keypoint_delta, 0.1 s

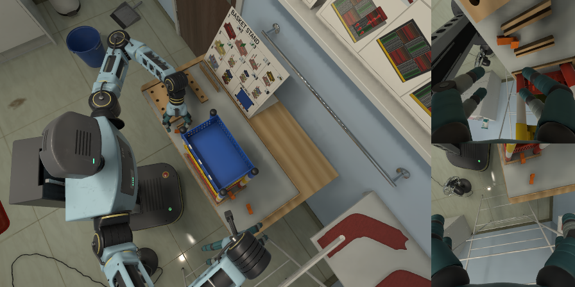R 86 729 -68, 0 100 0, 93 0 36, 112, tips 19 -86 119, 19 86 119, -19 87 118, -19 -86 119. L -129 954 381, -7 89 -45, 99 10 6, 53, tips 19 35 131, 19 -34 131, -19 -34 131, -19 34 131. Base. Camera 1066, 4 95 31, 100 -4 0

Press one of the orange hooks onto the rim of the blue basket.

R500500500i500501499m500501500r500499500 L501543502500499494491499502t500500500i500500500m500500500r500500500 B500500500
